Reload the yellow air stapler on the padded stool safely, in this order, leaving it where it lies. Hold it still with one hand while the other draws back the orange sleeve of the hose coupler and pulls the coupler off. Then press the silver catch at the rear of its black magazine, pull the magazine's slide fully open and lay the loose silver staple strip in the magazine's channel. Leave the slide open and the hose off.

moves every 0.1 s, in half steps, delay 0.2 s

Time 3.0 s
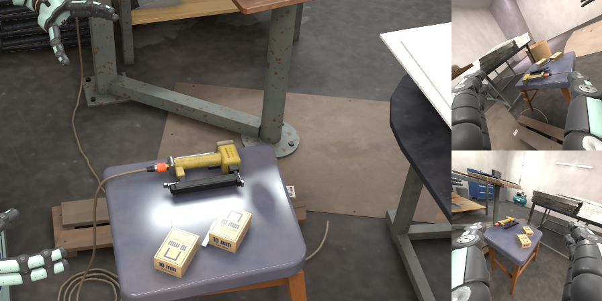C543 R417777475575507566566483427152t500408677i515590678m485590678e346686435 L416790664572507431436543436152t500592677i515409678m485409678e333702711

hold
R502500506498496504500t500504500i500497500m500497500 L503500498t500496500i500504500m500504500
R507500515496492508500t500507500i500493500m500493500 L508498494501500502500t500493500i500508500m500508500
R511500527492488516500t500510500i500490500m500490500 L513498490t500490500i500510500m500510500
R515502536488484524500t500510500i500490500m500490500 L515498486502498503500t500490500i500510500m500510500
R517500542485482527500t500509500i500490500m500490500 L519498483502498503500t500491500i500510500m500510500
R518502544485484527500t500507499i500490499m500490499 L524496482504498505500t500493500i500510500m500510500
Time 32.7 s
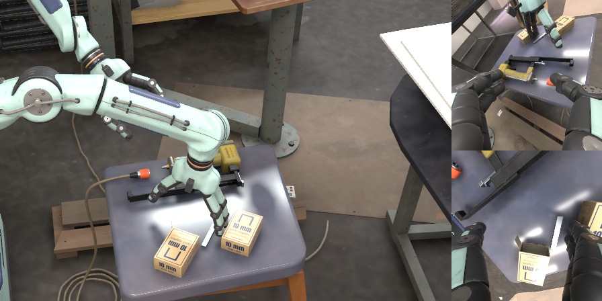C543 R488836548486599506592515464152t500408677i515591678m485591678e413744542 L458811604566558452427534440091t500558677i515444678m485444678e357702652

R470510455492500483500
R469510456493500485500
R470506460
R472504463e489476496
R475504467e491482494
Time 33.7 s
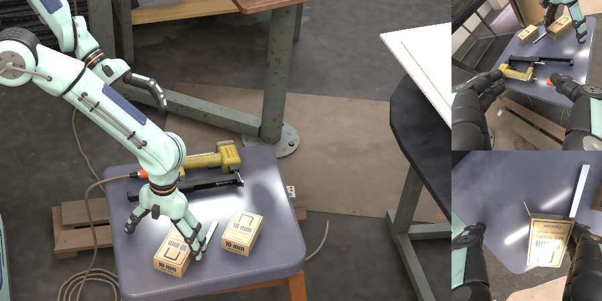C543 R475842531500600500593500464152t500408677i515590678m485590678e403720542 L458811604566558452427534440091t500558677i515444678m485444678e357702652

hold
R500502500
R500506500
R500508500
R500510500
R500510500
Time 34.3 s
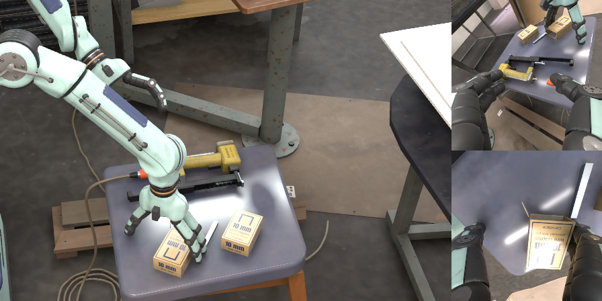C543 R475843531500600500593500464152t500408677i515590678m485590678e404722542 L458811604566558452428534440091t500558677i515444678m485444678e357702652

R500498500m500500501
Ri500500501
hold
hold
hold
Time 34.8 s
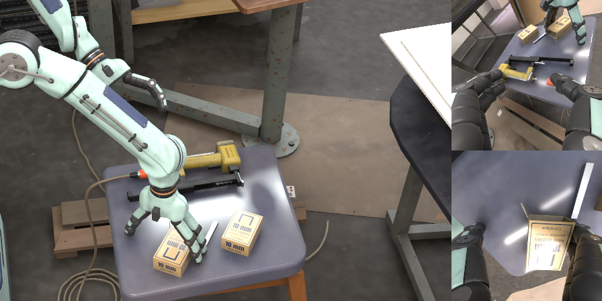C543 R475843531500600500593500464152t500407676i515591678m485591678e404722542 L458811604566558452427534440091t500558677i515444678m485444678e358702652

hold
R502498506
R503498513i500500499
R505498519
R507498520
R509498521i500501500
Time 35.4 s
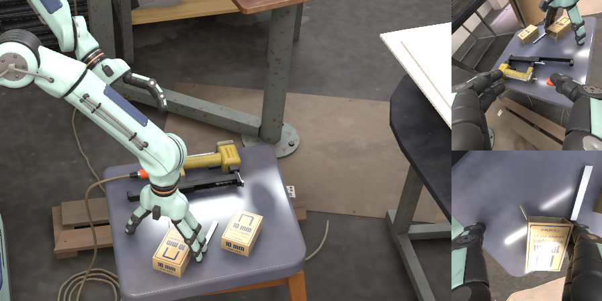C543 R476843532500600500593500464152t500407676i515590678m485591678e404722543 L458811604566558452427534440091t500558677i515444678m485444678e357702652

R509500518
R510500513
R514500505
R517500499
R520500497
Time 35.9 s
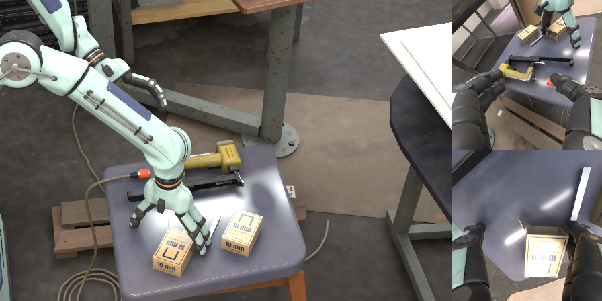C543 R478843537500600500593500464152t500408676i515591678m485591678e404724545 L458811604566558452428534440091t500558677i515444678m485444678e357702652

R518500514
R519500531
R517500542499498498500
R517502542
R516500541500500500500
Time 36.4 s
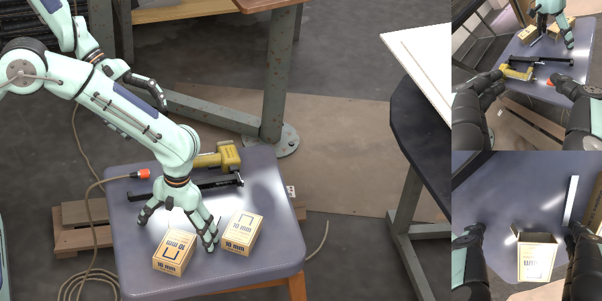C543 R483843540500600500593500464152t500408676i515591678m485591678e406729546 L458811604566558452428534440091t500558677i515444678m485444678e357702652

R512500536
R506500521
hold
hold
Rt500502500i500498500m500498500
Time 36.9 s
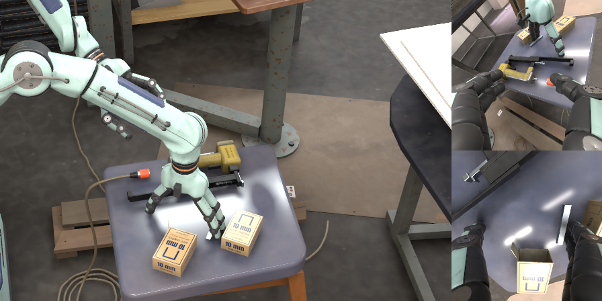C543 R486843549500600500593500464152t500408676i515591678m485591678e407733550 L458811604566558452428534440091t500558677i515444678m485444678e357702652

Rt500506500i500494500m500495500
R500498500t500509500i500491500m500492500
Rt500510500i500490500m500490500
Rt500510500i500490500m500490500
Rt500509500i500490500m500490499
Rt500507500i500490500m500490500
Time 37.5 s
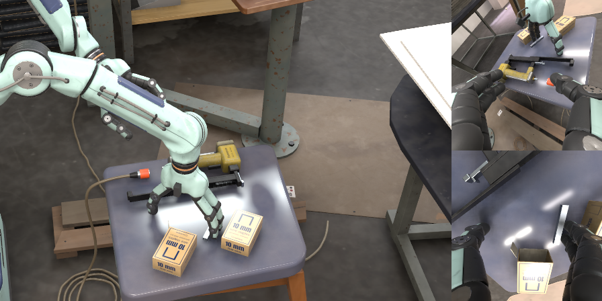C543 R486843549500600500593500464142t500417677i515581678m485582679e407733550 L458811604566558452427534440091t500558677i515444678m485444678e357702652

Rt500506500i500490500m500490500
Rt500506500i500489500m500490500
R500500500t500506500i500489500m500489500
Rt500507500i500489500m500489500
Rt500508500i500489500m500489500
